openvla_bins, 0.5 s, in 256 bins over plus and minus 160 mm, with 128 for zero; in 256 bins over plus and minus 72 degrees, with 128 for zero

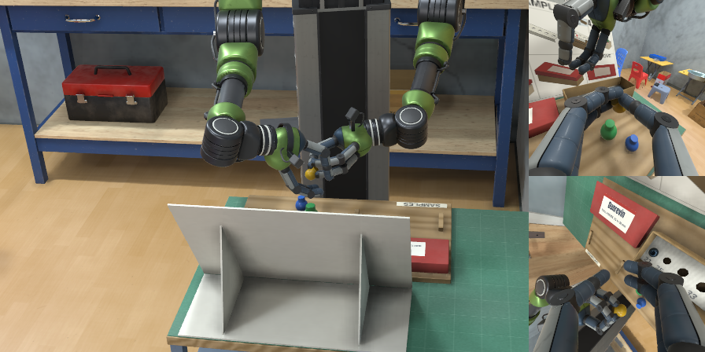R 114 11 1776, 66 58 47, -66 75 0, 19, tips 0 -18 146, 12 18 147, -12 17 147. L 112 -21 1878, -73 51 -46, -67 -38 64, 0, tips 0 11 144, 12 0 143, -12 -12 148. Base. Camera 1074, -7 -86 -50

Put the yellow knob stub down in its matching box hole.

133 107 129 153 148 114 38 128 128 128 128 128 128 128 128 128 163 112 107 131 105 151 0 128 128 128 128 128 128 128 128 128 128 128 128
